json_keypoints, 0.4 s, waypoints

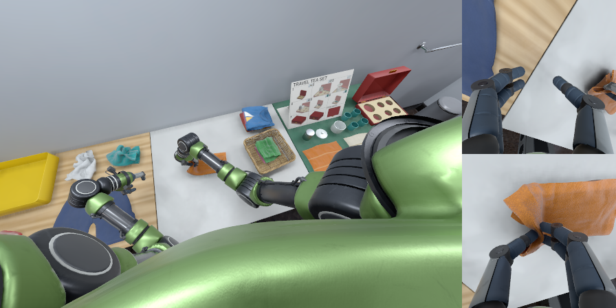R 482 103 845, -1 -16 -99, -9 -98 16, 1, tips 0 -9 145, 12 9 147, -12 8 147. L 409 361 943, 20 0 -98, 47 -88 10, 45, tips 0 31 146, 12 -30 147, -12 -30 147. Base. Camera 93 -15 1682, 42 -12 -90, -27 -96 0
{"right": {"points": [483.4, 122.3, 962.9, 482.8, 113.1, 842.8, 481.0, 92.8, 846.2], "thumb": [0.0, -9.2, 145.3], "index": [11.5, 8.7, 146.7], "middle": [-11.5, 8.4, 146.9]}, "left": {"points": [384.2, 361.4, 1060.2, 423.8, 332.8, 945.9, 393.6, 389.7, 939.5], "thumb": [0.0, 31.5, 145.7], "index": [11.5, -30.4, 146.7], "middle": [-11.5, -30.4, 147.1]}, "base": [0.0, 0.0, 0.000]}

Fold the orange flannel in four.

{"right": {"points": [479.2, 108.2, 977.9, 478.7, 98.3, 857.9, 477.0, 78.6, 861.2], "thumb": [0.0, 19.2, 128.2], "index": [11.5, -14.5, 134.6], "middle": [-11.5, -14.0, 135.1]}, "left": {"points": [383.9, 361.2, 1060.3, 423.3, 332.9, 946.0, 393.5, 389.1, 939.7], "thumb": [0.0, 31.6, 145.7], "index": [11.5, -30.1, 146.6], "middle": [-11.5, -30.5, 147.0]}, "base": [0.0, 0.1, 0.000]}
